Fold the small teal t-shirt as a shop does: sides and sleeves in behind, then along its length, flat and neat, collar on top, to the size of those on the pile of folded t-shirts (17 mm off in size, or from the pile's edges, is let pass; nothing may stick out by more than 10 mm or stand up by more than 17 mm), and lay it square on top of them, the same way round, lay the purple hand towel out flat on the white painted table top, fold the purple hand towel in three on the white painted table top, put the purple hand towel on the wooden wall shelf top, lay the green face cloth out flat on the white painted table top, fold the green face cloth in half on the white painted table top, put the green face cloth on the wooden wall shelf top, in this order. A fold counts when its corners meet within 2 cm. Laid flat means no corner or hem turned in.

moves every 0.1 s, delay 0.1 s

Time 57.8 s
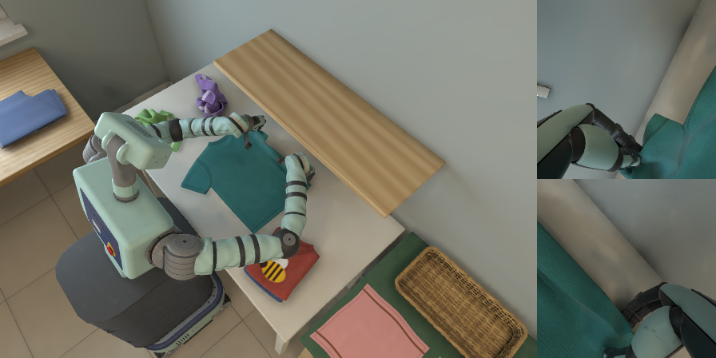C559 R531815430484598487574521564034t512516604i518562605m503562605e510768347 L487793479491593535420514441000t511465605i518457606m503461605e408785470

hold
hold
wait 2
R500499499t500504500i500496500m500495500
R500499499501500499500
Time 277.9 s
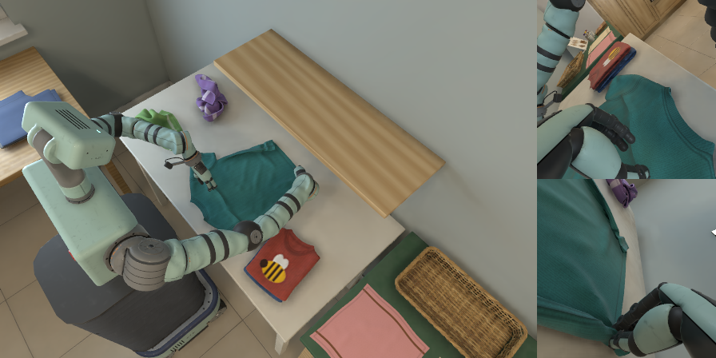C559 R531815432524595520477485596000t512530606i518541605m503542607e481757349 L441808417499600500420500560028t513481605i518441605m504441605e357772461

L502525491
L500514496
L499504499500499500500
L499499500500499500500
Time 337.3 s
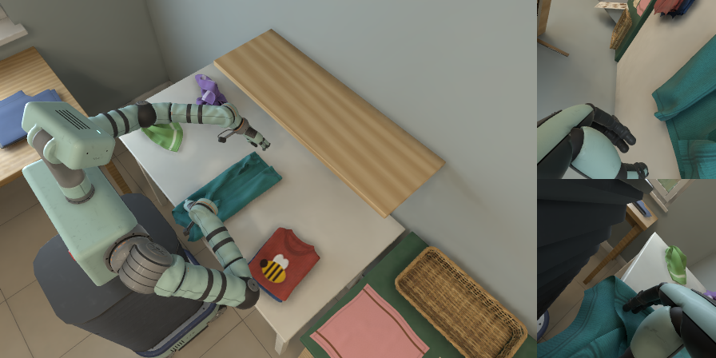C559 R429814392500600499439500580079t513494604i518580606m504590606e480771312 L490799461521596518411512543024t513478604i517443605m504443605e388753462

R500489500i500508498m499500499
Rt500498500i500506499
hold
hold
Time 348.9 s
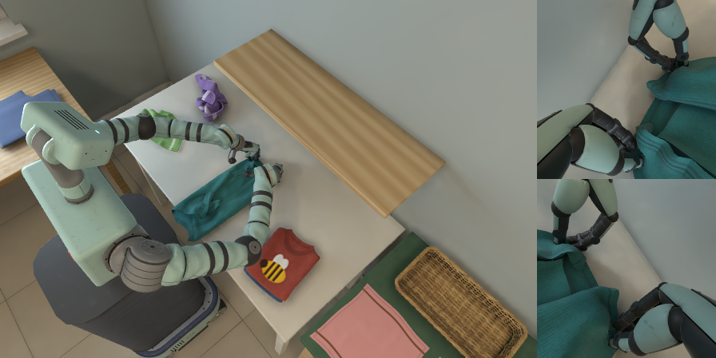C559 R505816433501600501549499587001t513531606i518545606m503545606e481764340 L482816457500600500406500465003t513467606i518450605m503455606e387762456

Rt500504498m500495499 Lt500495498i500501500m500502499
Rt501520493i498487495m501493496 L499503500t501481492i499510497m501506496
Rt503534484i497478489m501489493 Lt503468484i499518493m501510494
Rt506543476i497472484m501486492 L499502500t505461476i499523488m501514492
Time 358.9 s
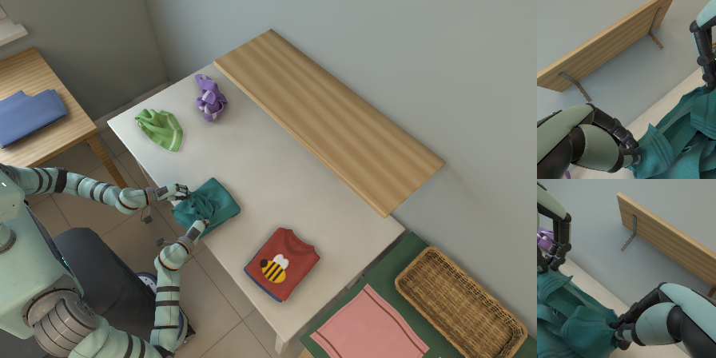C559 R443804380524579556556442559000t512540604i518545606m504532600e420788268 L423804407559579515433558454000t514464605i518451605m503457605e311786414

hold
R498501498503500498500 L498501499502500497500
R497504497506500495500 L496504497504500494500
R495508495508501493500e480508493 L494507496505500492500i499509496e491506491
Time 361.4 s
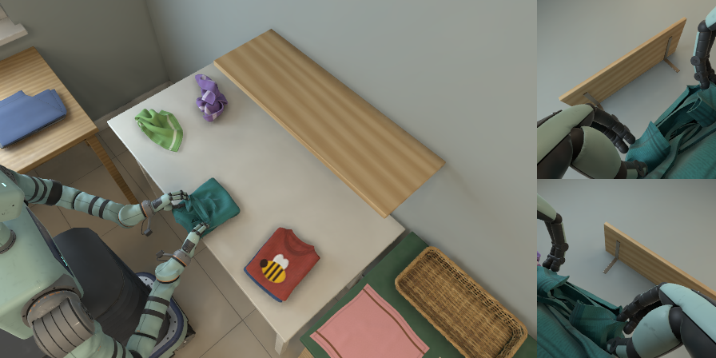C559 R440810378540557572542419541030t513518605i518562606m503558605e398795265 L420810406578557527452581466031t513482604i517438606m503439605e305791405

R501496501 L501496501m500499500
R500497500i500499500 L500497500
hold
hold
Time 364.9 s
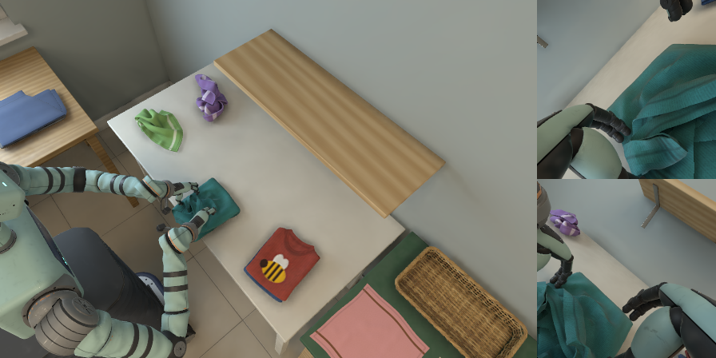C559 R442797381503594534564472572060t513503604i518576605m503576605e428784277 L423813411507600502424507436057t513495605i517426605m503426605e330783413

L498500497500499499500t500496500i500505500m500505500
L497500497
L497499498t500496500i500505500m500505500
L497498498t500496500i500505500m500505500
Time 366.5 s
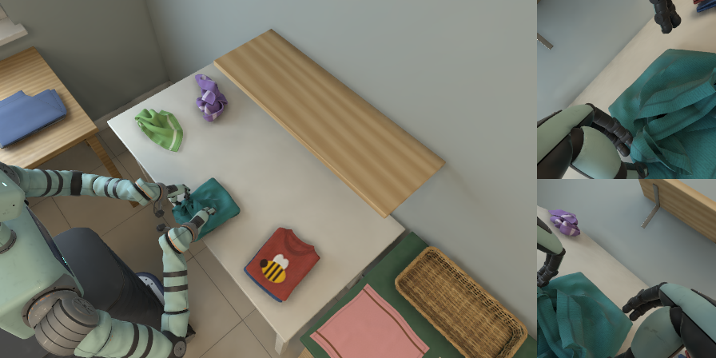C559 R442797381503594534564472572060t513503604i518576605m503576605e428784277 L419810407508600502424508435015t513477605i517450606m503449605e327785411

L498496499t500495500i500506500m500505500
Lt500495500i500506500m500505500
Lt500495500i500507499m500505500
Lt500494500i500507498m500505500
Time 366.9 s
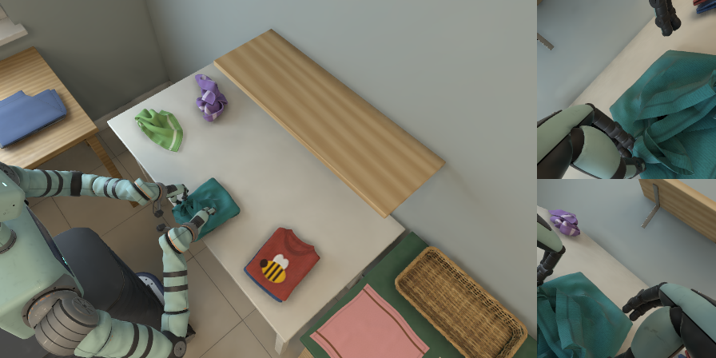C559 R442797381503594534564472572060t513503604i518576605m503576605e428784277 L418809406508600502424508435003t513471605i517456606m503455605e327785410

Lt500494500m500505500
Lt500493500m500505500
Lt500494499i500502499
Lt501490497i499506498m500503499
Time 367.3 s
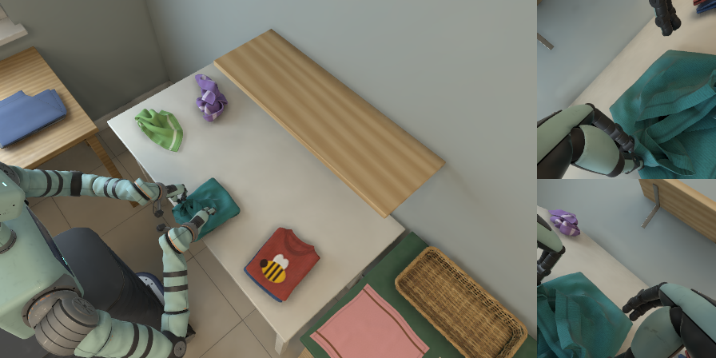C559 R442797381503594534564472572060t513503604i518576605m503576605e428784277 L418809406508600502424508435000t512468606i518458605m503461606e327785410

Lt502484494i499511496m501504498
Lt503480492i498514494m501505497
Lm501505497
Lt503481492m500505497
hold
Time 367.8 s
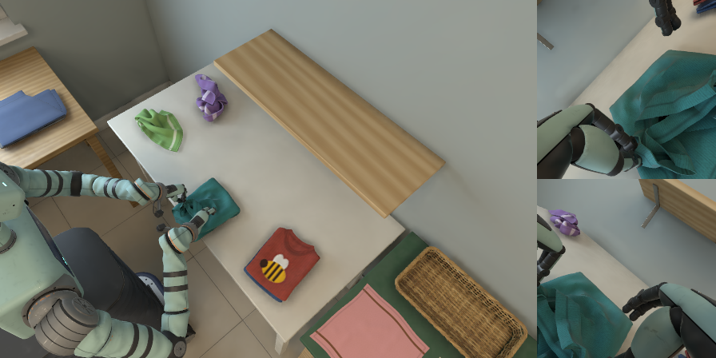C559 R442797381503594534564472572060t513503604i518576605m503576605e428784277 L418809406508600502424508435000t512466605i519459605m504462605e327785410

hold
L498498499500501497500
L496498498501502494500
L494499497503502490500e483499509
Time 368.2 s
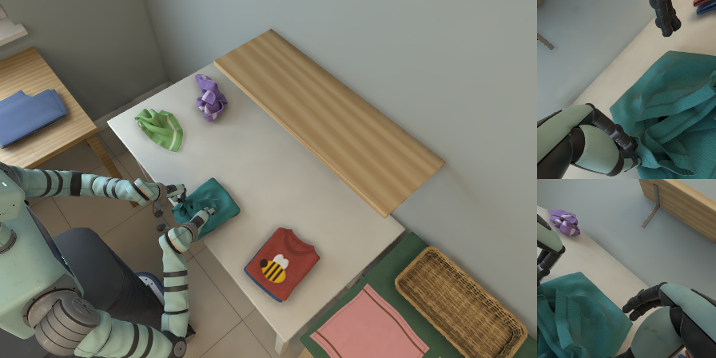C559 R442797381503594534564472572060t513503604i518576605m503576605e428784277 L418809406511599502424510436000t511466605i519459605m503463604e325786411

L493499496504503487500
L492500496504503485500
L492500496504503484500
L493500496505504485500
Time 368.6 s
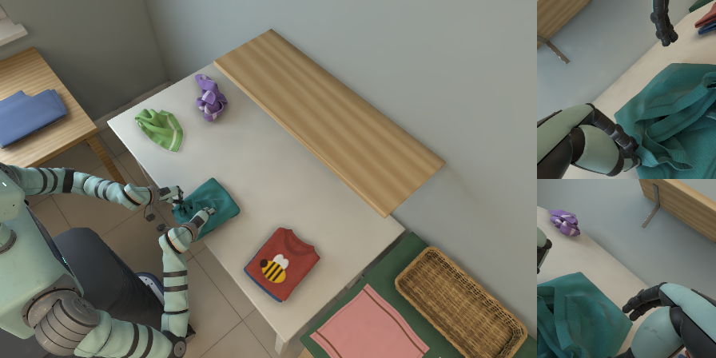C559 R442797381503594534564472572060t513503604i518576605m503576605e428784277 L416809405531595508426529440000t511466605i519459605m503463604e314786414

L493501496505504485500
L492502496505503485500
L492503496506503485500e480501499
L493503496507503484500e483501498
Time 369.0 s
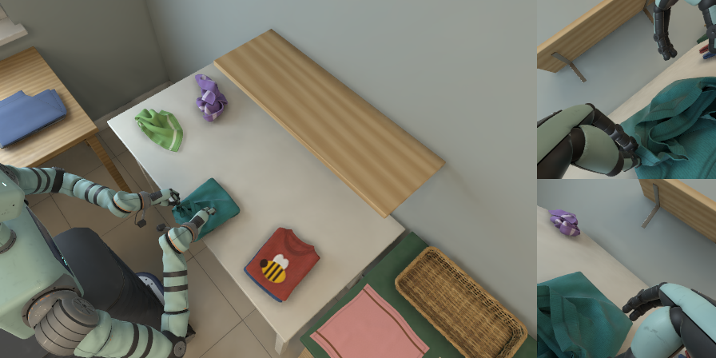C559 R442797381503594534564472572060t513503604i518576605m503576605e428784277 L414810404552585513431550447000t511466605i519459605m503463604e305786414

L494504496507503485500e484503494
L495504496507503486500
L495504496507502487500
L496503497506502489500
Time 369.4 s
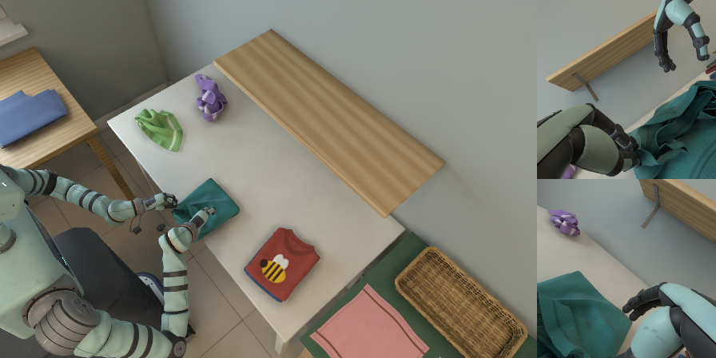C559 R442797381503594534564472572060t513503604i518576605m503576605e428784277 L412811402569570519442569456000t511466605i519459605m503463604e299788410

L497502498504501492500
L498501498502500496500
L499499499
L499498500
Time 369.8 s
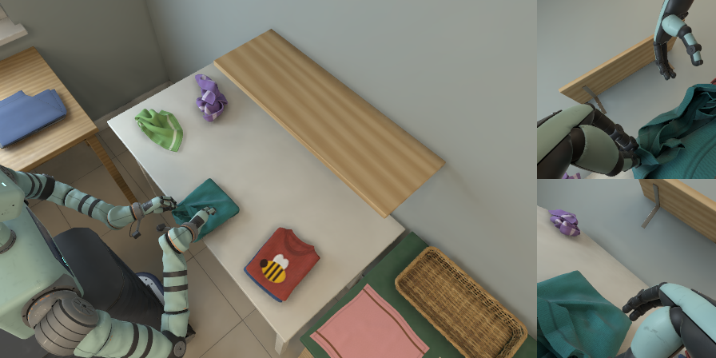C559 R442797381503594534564472572060t513503604i518576605m503576605e428784277 L411812401576562521449576461000t511466605i519459605m503463604e298789409

hold
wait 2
R498499499499498498500t500504500i500497500m500497500
R497499498499496495500t500510500i500491500m500492500
R495498496498493491500t500513500i500488500m500488500
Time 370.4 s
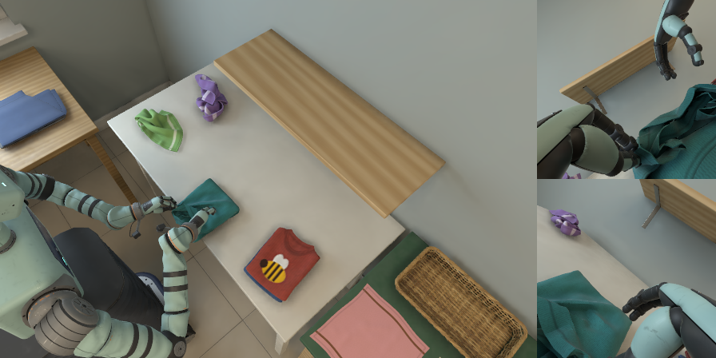C559 R442797380504594533562471573057t513505604i518574605m503574605e429783277 L411812401576562521449576461000t511466605i519459605m503463604e298789409

R494499495498490488500t500512500i500488500m500488500e510492491
R493500495498489487500t500502500i500499500m500499500e511490490
R493500495497489487500t500507499i500496499m500499499e509491491
R493500495497489487500t500502500i500496500m500496500
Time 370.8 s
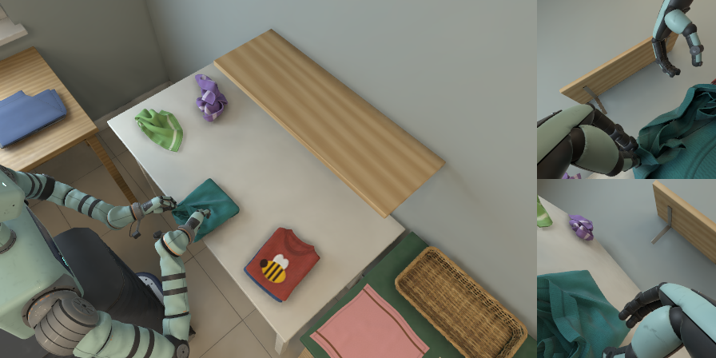C559 R440797378516593532544464582036t513516604i518564605m503565605e433780273 L411812401576562521449576461000t511466605i519459605m503463604e298789409

R493500495497488487500t500503500m500495500
R493501495497488487500t500498500i500500501m500499500
R494501495497489487500t500506499i500497499m500499499
R494501495497489486500t500501500i500499500m500499500
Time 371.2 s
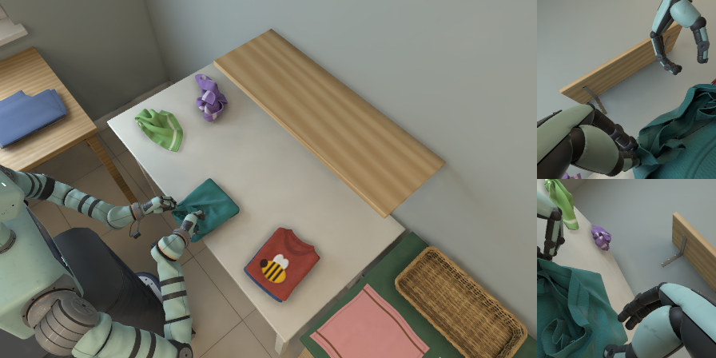C559 R437798377530590532521461590030t513518604i518560606m503561605e436776269 L411812401576562521449576461000t511466605i519459605m503463604e298789409

R494502496497488486500t500504500i500496499m500498500
R494502496497488487500t501508499i499494499m500496500
R494502496497488488500t500498500i500501500m500499500
R494503496497488488500t500496501
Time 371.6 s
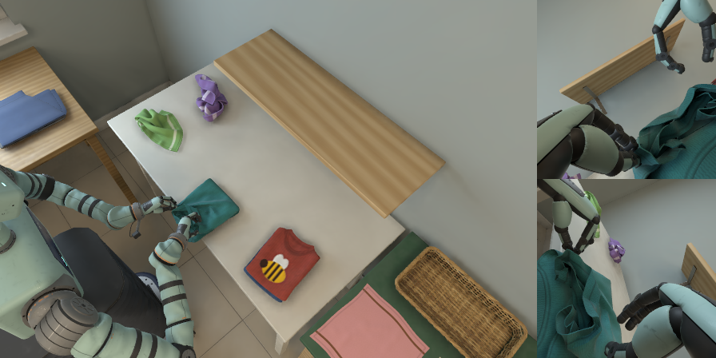C559 R435799375542584534497464593020t513524604i517555604m503558605e439772267 L411812401576562521449576461000t511466605i519459605m503463604e298789409

R494504496497488487500
R494505497497488487500
R494505497497488487500
R493506497497488488500m500501500
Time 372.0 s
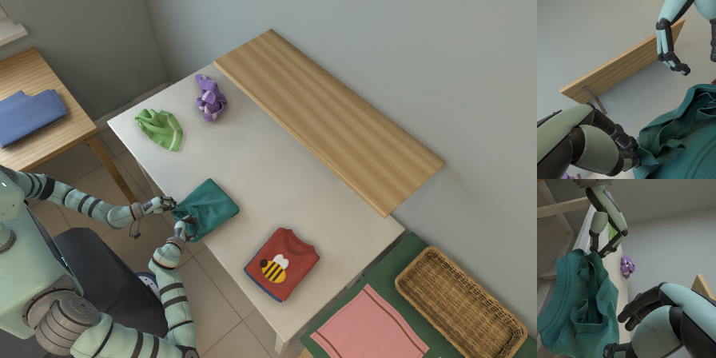C559 R433801374552576539473471592027t513519605i518559605m503559605e442769266 L411812401576562521449576461000t511466605i519459605m503463604e298789409

R494507497496488488500
R495509498496488487500
R495509499497488487500
R496509499497489488500
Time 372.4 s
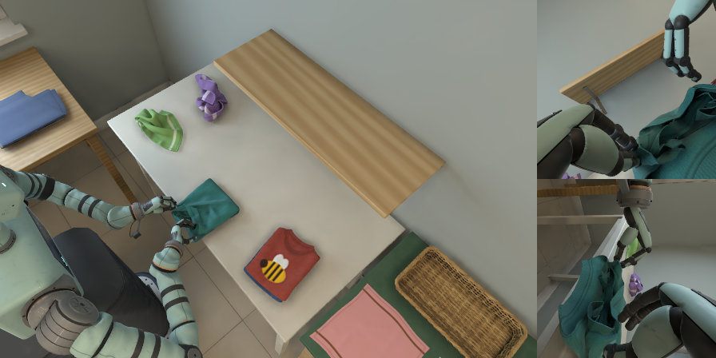C559 R431805373558567546452483586028t513519605i518559605m503560605e445765266 L411812401576562521449576461000t511466605i519459605m503463604e298789409

R498510500498491490500
R502509504499494493500
R505508506500497495500e502500507
R504504504e502500505
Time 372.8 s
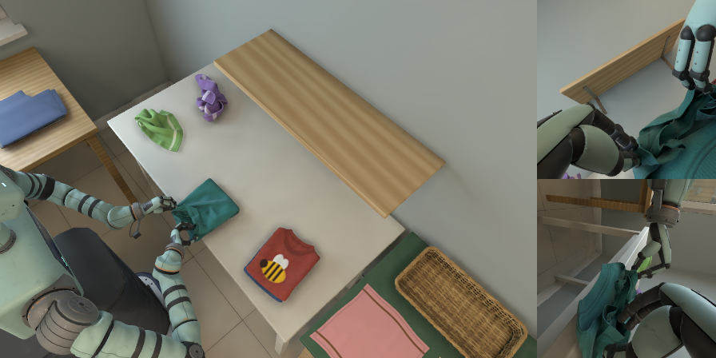C559 R432809374561560552440493580028t513519605i518559605m503560605e446765268 L411812401576562521449576461000t511466605i519459605m503463604e298789409

hold
hold
hold
hold
hold
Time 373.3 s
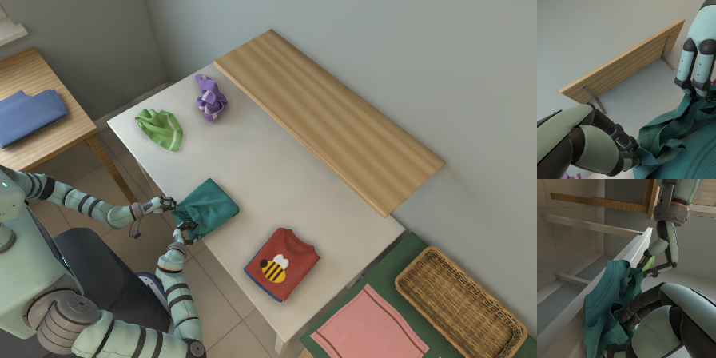C559 R433810375562559552440493580028t513519605i518559605m503560605e446765269 L411812401576562521449576461000t511466605i519459605m503463604e298789409

R499499500
hold
R501501501
R504503503
R505503504
R504502503
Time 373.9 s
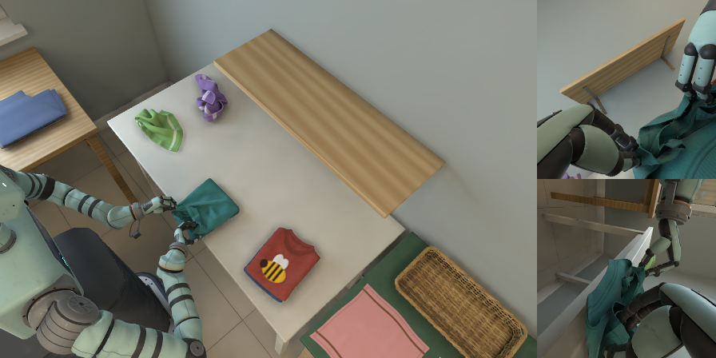C559 R434812376562559552440493580028t513519605i518559605m503560605e446765270 L411812401576562521449576461000t511466605i519459605m503463604e298789409

R502501501
hold
R499499500
hold
Rt500504499i500498500m500498500
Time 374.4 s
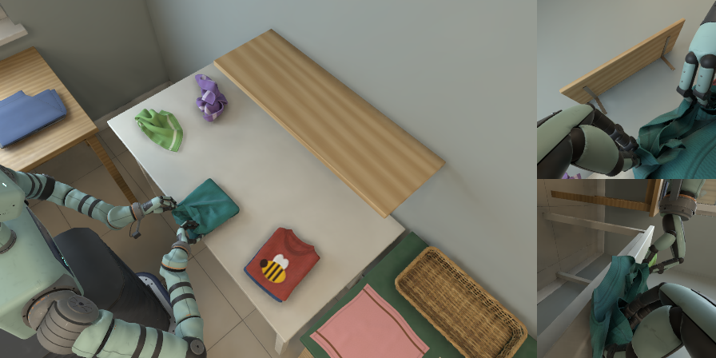C559 R435813377562559552440493580028t513519605i518559605m503560605e446765270 L411812401576562521449576461000t511466605i519459605m503463604e298789409

R500498499501500499500t500506499i500496500m500496500
R500498499501499499500t500505500
R500498499i500496500m500496500
Rt500503500i500496500m500496500
R500499499t500504500i500496500m500496500
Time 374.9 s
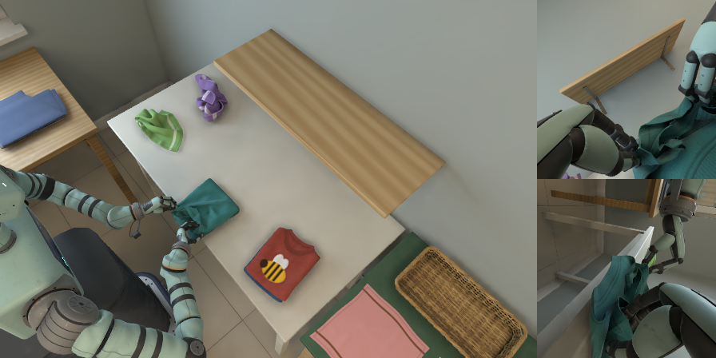C559 R435812377562558553439493579019t513524604i518555605m503555605e446765270 L411812401576562521449576461000t511466605i519459605m503463604e298789409

Rt500504500i500496500m500496500
R500498499t500504500i500496500m500496500
Rt499504500i500496500m500496500
Rt499504500i500495500m500495500
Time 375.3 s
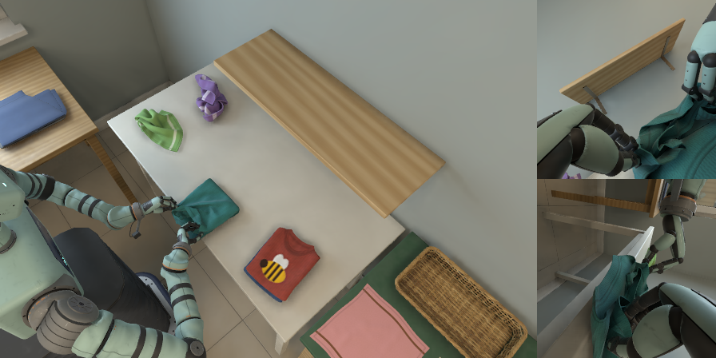C559 R436812376562558553439493579010t513528604i518550605m503550605e446765269 L411812401576562521449576461000t511466605i519459605m503463604e298789409

Rt500504500i500495500m500495500
Rt500505500i500495500m500495500
Rt500505500i500494500m500495500
Rt500506500i500494499m500495500
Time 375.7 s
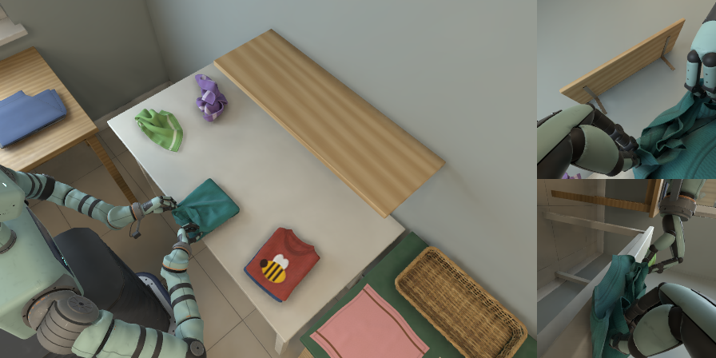C559 R436812376562558553439493579002t513532605i518546606m503545605e446765269 L411812401576562521449576461000t511466605i519459605m503463604e298789409

Rt500507499i500493498m500494499
Rt500505499i499496499m500497499
Rt501512496i499492497m501496498
Rt502519493i498488495m501494496
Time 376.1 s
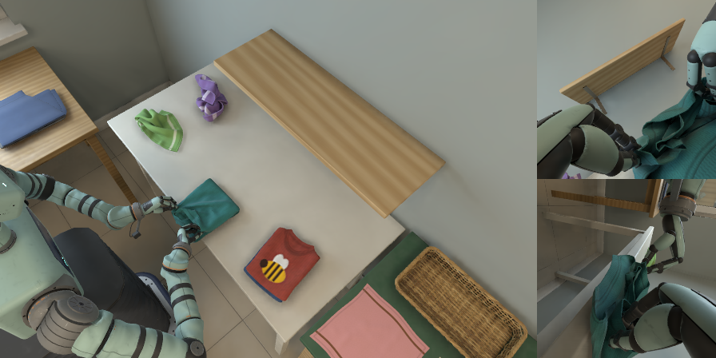C559 R436812376562558553439493579000t513531606i518544606m503543606e446765269 L411812401576562521449576461000t511466605i519459605m503463604e298789409

Rt502523491i498486494m501492496
hold
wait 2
R499498497501500499500
R500498494502501498500
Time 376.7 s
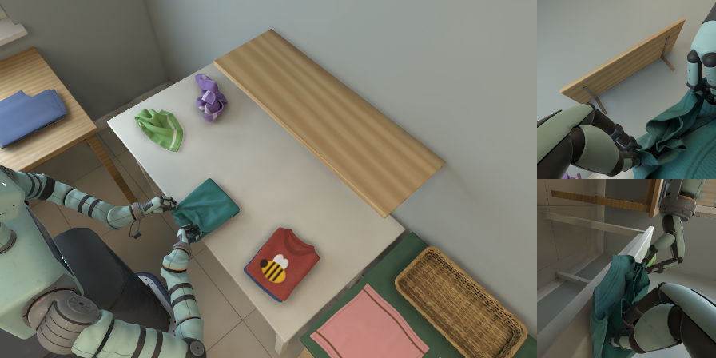C559 R436812376562558553439493579000t513533606i519543606m503543606e446765269 L411812401576562521449576461000t511466605i519459605m503463604e298789409

R500497492502501497500
R500498490503500496500 L499499500
R500499489504500496500 L499499501
R500501489504500495500 L499499501
